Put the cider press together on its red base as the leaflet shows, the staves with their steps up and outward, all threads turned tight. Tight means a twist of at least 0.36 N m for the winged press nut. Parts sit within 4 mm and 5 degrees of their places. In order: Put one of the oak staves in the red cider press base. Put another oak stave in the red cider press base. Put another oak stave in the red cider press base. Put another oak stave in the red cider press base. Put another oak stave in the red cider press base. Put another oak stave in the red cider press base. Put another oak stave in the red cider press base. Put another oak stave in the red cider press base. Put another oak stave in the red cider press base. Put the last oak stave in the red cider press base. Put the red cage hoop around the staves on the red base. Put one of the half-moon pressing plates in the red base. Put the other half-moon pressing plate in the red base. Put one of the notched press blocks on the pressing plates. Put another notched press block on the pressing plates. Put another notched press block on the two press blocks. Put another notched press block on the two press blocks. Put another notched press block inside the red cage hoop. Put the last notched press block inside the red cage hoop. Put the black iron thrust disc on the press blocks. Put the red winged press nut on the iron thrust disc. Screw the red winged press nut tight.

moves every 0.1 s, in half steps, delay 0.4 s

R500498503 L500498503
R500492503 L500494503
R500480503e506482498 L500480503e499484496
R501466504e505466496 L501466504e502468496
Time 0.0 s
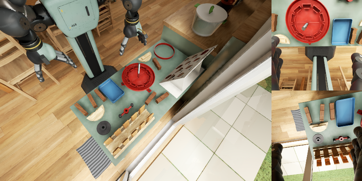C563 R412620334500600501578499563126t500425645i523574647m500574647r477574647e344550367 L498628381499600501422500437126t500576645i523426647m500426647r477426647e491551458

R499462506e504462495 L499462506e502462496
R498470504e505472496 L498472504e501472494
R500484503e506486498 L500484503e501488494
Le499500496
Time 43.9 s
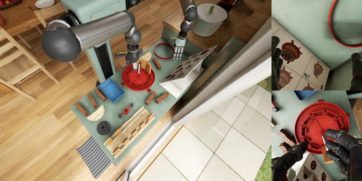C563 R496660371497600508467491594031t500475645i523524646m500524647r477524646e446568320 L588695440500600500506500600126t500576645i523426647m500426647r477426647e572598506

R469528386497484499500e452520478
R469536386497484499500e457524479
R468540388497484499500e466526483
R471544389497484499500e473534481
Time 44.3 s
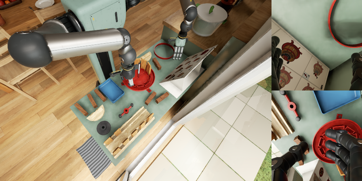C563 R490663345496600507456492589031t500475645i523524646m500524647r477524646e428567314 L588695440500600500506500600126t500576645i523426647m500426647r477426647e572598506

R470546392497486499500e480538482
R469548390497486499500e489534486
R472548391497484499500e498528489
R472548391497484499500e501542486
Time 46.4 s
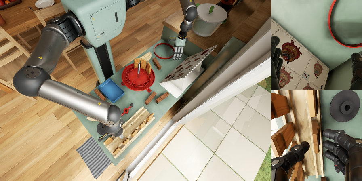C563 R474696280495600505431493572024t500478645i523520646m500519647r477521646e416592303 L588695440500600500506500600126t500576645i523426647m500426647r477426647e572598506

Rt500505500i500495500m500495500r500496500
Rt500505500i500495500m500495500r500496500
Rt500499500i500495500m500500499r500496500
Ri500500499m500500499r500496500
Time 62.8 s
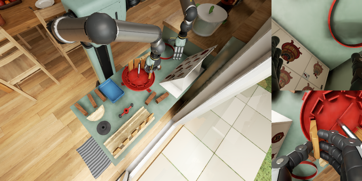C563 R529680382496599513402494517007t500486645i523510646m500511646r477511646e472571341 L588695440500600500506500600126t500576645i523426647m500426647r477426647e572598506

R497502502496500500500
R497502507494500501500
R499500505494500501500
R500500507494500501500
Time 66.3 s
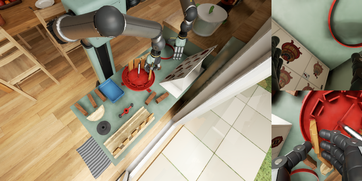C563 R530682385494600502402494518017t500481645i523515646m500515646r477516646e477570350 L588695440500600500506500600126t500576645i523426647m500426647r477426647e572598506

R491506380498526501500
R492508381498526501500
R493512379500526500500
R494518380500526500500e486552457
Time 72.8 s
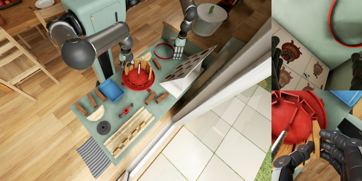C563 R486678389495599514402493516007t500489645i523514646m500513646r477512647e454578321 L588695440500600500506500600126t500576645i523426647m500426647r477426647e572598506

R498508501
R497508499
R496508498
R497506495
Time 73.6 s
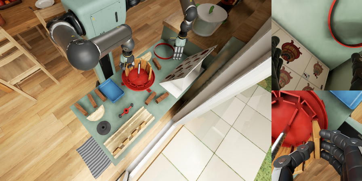C563 R487682389493599513401491513007t500489645i523514646m500513646r477512647e457580322 L588695440500600500506500600126t500576645i523426647m500426647r477426647e572598506

R500500507493500500500
R498502508493500500500
R498502508494500501500
R498504508494500501500
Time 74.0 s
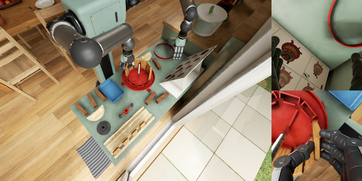C563 R487683390492599509401491513007t500489645i523514646m500513646r477512647e460580324 L588695440500600500506500600126t500576645i523426647m500426647r477426647e572598506

R498506508494500501500
R497506507496500500500
R498506504
R497508502e506498510
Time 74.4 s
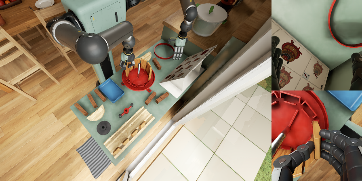C563 R487684392491600504401491513007t500489645i523514646m500513646r477512647e465579329 L588695440500600500506500600126t500576645i523426647m500426647r477426647e572598506

R498510501e506498510
R498510501e506506506
R498510501500500500500e506514499
R497508499
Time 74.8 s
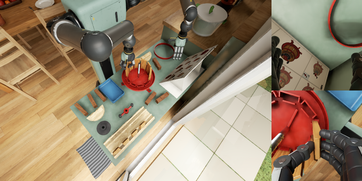C563 R487685392491600502401491514007t500489645i523514646m500513646r477512647e467579331 L588695440500600500506500600126t500576645i523426647m500426647r477426647e572598506

R496498500t500508497m500495498
hold
hold
hold
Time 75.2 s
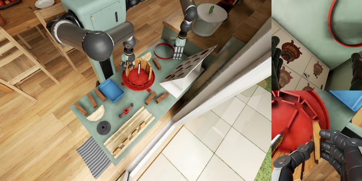C563 R488687392491600501401491514007t500489645i523514646m500513646r477512647e468580332 L588695440500600500506500600126t500576645i523426647m500426647r477426647e572598506

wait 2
Rt500504498i500497499m500497499r500497499
R498496501t500501500i500499500m500499500r500499500
Rt500499500i500501500m500501500r500501500
hold
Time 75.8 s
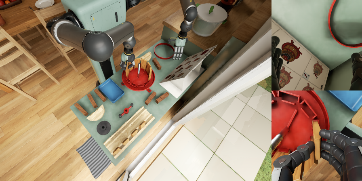C563 R487687392491600501401491514007t500489645i523514646m500513646r477512647e468580332 L588695440500600500506500600126t500576645i523426647m500426647r477426647e572598506

Rt500499500i500501500m500501500r500501500
R497496499i500502500m500502500r500502500
R497476499t500496500i500505500m500505500r500505500
R496458493t500490500i500508500m500508500r500508500
R496458458499506498500t500488500i500509500m500510500r500509500e454468474
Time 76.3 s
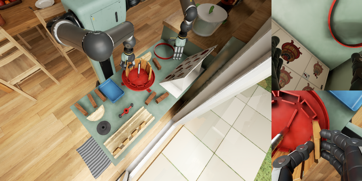C563 R487686393491600502401491514010t500487645i523515647m500515647r477513647e468580332 L588695440500600500506500600126t500576645i523426647m500426647r477426647e572598506

R495472417499514498500i500506500m500506500e429476451
R494488389500520500500i500502500
R494504378500522500500m500499500
R497510381497520499500m500499500
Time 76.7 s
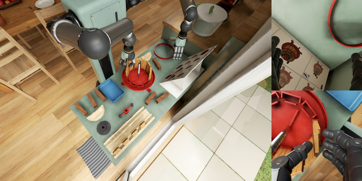C563 R487681391491600501401491514021t500481645i523521647m500520647r477519647e466577331 L588695440500600500506500600126t500576645i523426647m500426647r477426647e572598506

R502510382497520499500
R509510383499522498500
R515510381499522498500e454512478
R522510380497522499500e471510487
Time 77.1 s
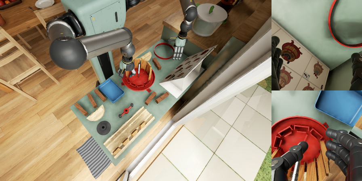C563 R487679367492600503405492529032t500474645i523525647m500524647r477524647e448575318 L587695439500600500506500600126t500576645i523426647m500426647r477426647e572598506

R529510385497522499500e491512493
R538512389499522498500e507516496
R547510388499522498500e523520500
R552510392499522498500e539520507
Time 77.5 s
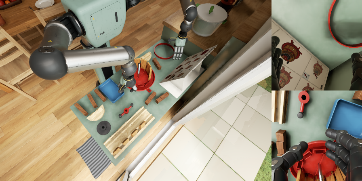C563 R490682341493600504410492544032t500474645i523524647m500524647r477524647e435578311 L588695440500600500506500600126t500576645i523426647m500426647r477426647e572598506

R556510394499522498500
R557508401497520499500
R554510407497518499500
R539516433499514498500
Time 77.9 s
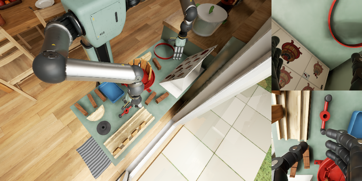C563 R500685316494600505419492558032t500474645i523524647m500524647r477524647e435581310 L588695440500600500506500600126t500576645i523426647m500426647r477426647e572598506

R522520459499510498500
R509514483
hold
hold
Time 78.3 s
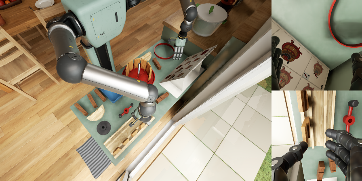C563 R512687295494600505429492570032t500474645i523524647m500524647r477524647e448587313 L588695440500600500506500600126t500576645i523426647m500426647r477426647e571598506

R497496499
R497498499
R498502501t500503500i500498500m500498500r500497500
R498518501t500506500i500495500m500495500r500494500
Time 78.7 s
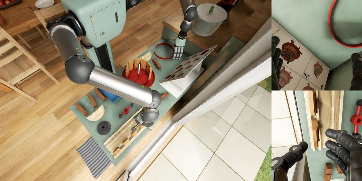C563 R515690291495600505431493572032t500474645i523524647m500524647r477524647e453591315 L588695440500600500506500600126t500576645i523426647m500426647r477426647e571598507

R497534499t500506500i500495500
R497542499499498498500t500506500i500495500m500495500r500494500
R498538501t500506500i500495500m500495500r500494500e508538498
R497522502500500500500t500506500i500495500m500495500r500494500
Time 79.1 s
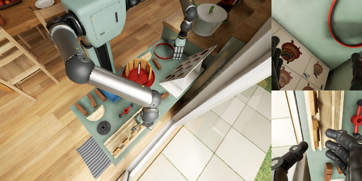C563 R515690291495600505431493572030t500475645i523523647m500523647r477523647e453591315 L588695440500600500506500600126t500576645i523426647m500426647r477426647e571598506

Rt500506500i500495500m500495500r500494500
Rt500506500i500495500m500495500r500494500
Rt500506500i500495500m500495500r500494500
Rt500501499i500494500m500495500r500498499
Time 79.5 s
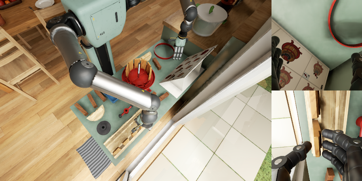C563 R515699291495600505430493571017t500482645i523517647m500517647r477515647e454597314 L588695440500600500506500600126t500576645i523426647m500426647r477426647e571598506

Rt500504498i500498499m500499499r500497498
Rt500508497m500498499r500496498
Rt500512495i500498498m500497498r500495498
Ri500496498
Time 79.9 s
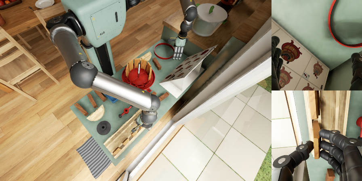C563 R515699291495600505430493571008t500486646i523513647m500512647r477511648e454598314 L588695440500600500506500600126t500576645i523426647m500426647r477426647e571598506

Rm500496498r500494498
hold
Rt500509496
R497494499
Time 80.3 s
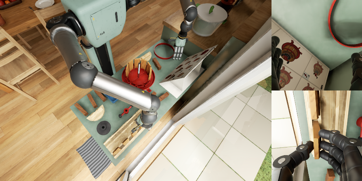C563 R515699291495600505430493571007t500487645i523513647m500512647r477511647e454598314 L588695440500600500506500600126t500576645i523426647m500426647r477426647e571598506

R496474500
R495454508500498500500
R488444538500486500500
R478444572502470499500
R469454596503460501500
R466466611504454500500
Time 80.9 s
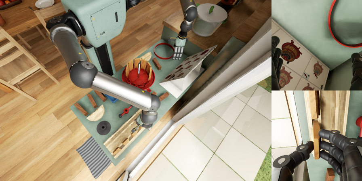C563 R515697291495600505430493571007t500487645i523513647m500512646r477511647e453596314 L588695440500600500506500600126t500576645i523426647m500426647r477426647e571598506

R465472614505452501500
R466474611505452501500e487468505
R466474616505452501500e494468510
R465474614507452500500e499474510
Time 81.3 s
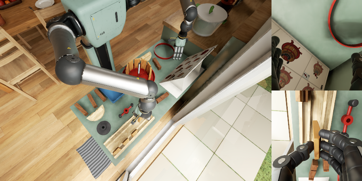C563 R511686304495600504418493556007t500488645i523513647m500512646r477510647e446587312 L588695440500600500506500600126t500576645i523426647m500426647r477426647e571598506

R466476616507452500500e507478512
R465478614507454500500
R466480616507452500500
R465484614507452500500
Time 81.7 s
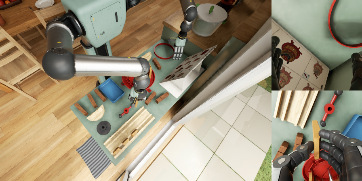C563 R504680329492600505403492523007t500488645i523513647m500512646r477510647e441580313 L588696440500600500506500600126t500576645i523426647m500426647r477426647e571598506

R465488614507452500500
R469496605507456500500e542490528
R479514571504470500500
R489530532503488501500
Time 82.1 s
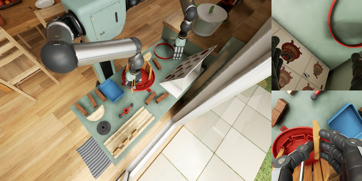C563 R496676354491599506401491486007t500488645i523513647m500512646r477510647e443575316 L588695440500600500506500600126t500576645i523426647m500426647r477426647e572598506

R493524509503496501500
R497508499
hold
hold
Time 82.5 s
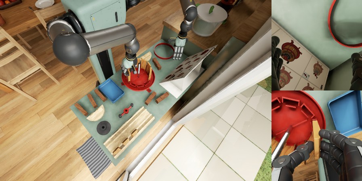C563 R490676375489599506410492457007t500488645i523513647m500512646r477510647e452573321 L588695440500600500506500600126t500576645i523426647m500426647r477426647e572598506

hold
hold
hold
R499498498
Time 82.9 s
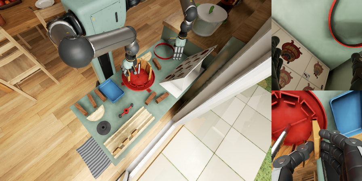C563 R490679376488599507411493455007t500488645i523513647m500512646r477510647e453575321 L588695439500600500506500600126t500576645i523426647m500426647r477426647e572598506

hold
hold
hold
hold
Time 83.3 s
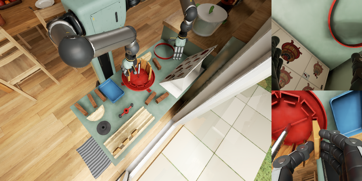C563 R490679376488599507411493455007t500488645i523513647m500512646r477510647e453575321 L588695440500600500506500600126t500576645i523426647m500426647r477426647e572598506

R497500499500496500500
R497502499501494502500
R498504501503494501500
R498504501503494501500
R497504499500494500500
R497506499500496500500
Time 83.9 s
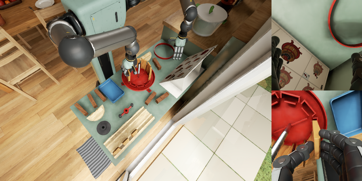C563 R490679376488599507411493454007t500488645i523513647m500512646r477510647e454575321 L588695440500600500506500600126t500576645i523426647m500426647r477426647e572598506

R498508501
R499508498
R500506496
R498504497499500498500
